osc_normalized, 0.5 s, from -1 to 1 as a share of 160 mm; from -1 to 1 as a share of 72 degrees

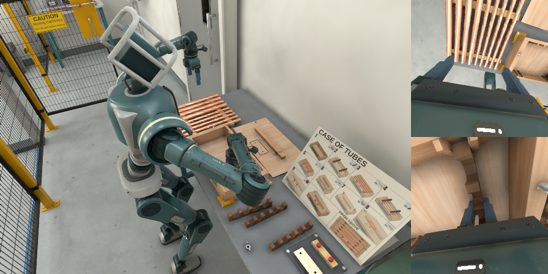R 328 -202 40, 0 0 -100, 0 -100 0, 20. L 360 298 299, 1 3 -100, -2 -100 -3, 110. Base. Camera -55 -860 941, 27 70 -66, 90 -42 -8

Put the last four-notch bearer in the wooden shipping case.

[0.001, 0.000, -0.060, 0.000, 0.000, 0.000, 0.46, 0.000, 0.000, 0.000, 0.000, 0.000, 0.000, -1.00, 0.000, 0.000, 0.000]
